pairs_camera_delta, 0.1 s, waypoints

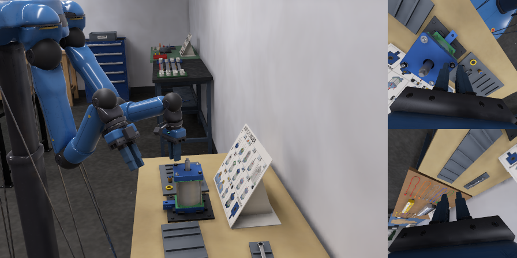R -178 111 1281, 44 90 -2, 59 -27 76, 19. L -75 110 1647, 3 95 32, -64 -23 73, 19. Base. Camera 843, -3 -95 -32

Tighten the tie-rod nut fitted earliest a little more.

R: position x=+0 y=+0 z=+0 rotation rx=+0.5 ry=+0.2 rz=+0.2 | L: position x=+2 y=+19 z=+9 rotation rx=+0.0 ry=+0.2 rz=-0.5 | base forward=+0 left=+0 turn_left=+0.0
